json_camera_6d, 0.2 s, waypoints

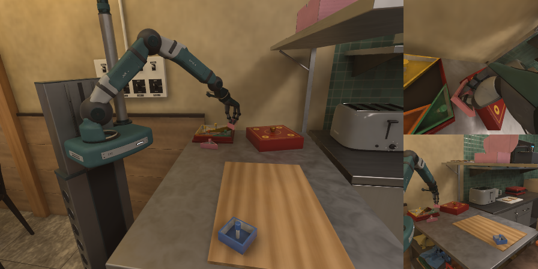R 170 -82 1161, 6 94 34, 87 -21 44, 6, tips 16 34 124, 22 55 125, 4 56 126. Base. Camera 431, -4 -95 -32
{"arm": {"position": [0.170, -0.082, 1.161], "rotation": [-0.483, -0.268, 0.834, 0.874, -0.210, 0.439], "gripper": 0.006, "thumb": [0.016, 0.034, 0.124], "index": [0.022, 0.055, 0.125], "middle": [0.004, 0.056, 0.126]}, "base": [0.000, 0.000, 0.000]}

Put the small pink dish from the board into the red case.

{"arm": {"position": [0.159, -0.110, 1.260], "rotation": [-0.605, -0.224, 0.764, 0.793, -0.258, 0.552], "gripper": 0.000, "thumb": [0.016, 0.045, 0.121], "index": [0.021, 0.048, 0.123], "middle": [0.004, 0.051, 0.123]}, "base": [0.000, 0.000, 0.000]}
